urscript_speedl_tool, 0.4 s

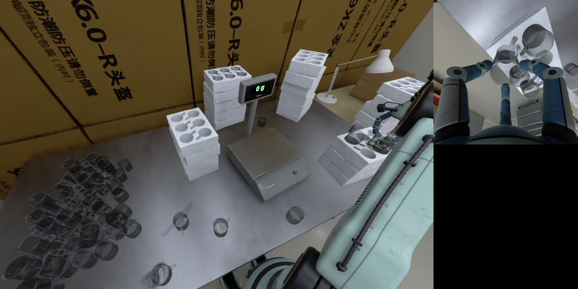R 647 431 441, 0 100 -1, 72 1 70, 53, tips 0 -34 147, 30 17 146, -30 17 146. Base. Head -22 47. Camera 1505, 0 73 68, 100 0 0

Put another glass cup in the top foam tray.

speedl(in_tool([0.001, 0.000, 0.096, 0.00, 0.00, 0.00]), a=5)
rq_move(186)
set_thumb([0.000, 0.000, 0.000])
set_index([0.000, 0.000, 0.000])
set_middle([0.000, 0.000, 0.000])
set_base([0.000, 0.000, 0.000])
set_head([0.00, 0.00])
